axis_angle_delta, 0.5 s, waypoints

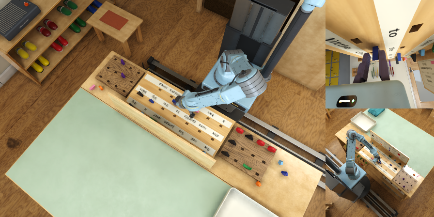R 405 -150 28, 0 -57 -82, 100 0 0, 22. Base. Camera 863 173 1342, -27 -26 -93, -57 82 -6

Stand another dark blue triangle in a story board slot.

position: -0.1 -0.2 -0.2; rotation: 0.53 -0.09 0.84 0.1; gripper: 0.0
base: 0.0 0.0 0.0
